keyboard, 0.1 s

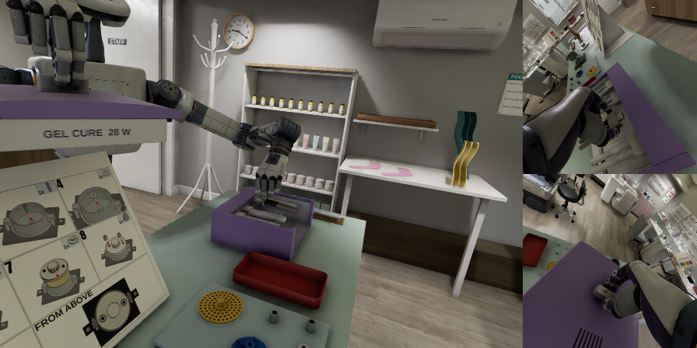R -274 8 431, 0 100 0, 70 0 -71, 12, tips 14 33 124, 22 59 125, 5 60 125, -10 43 56, -22 42 51. L 33 303 813, -1 100 0, 37 0 93, 12, tips 16 -27 124, 15 -65 125, 7 -44 65, -10 -40 58, -21 -41 53. Base. Camera 1199, 3 27 96, 100 -9 0

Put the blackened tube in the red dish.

R> x12 L> r14 s12 x12
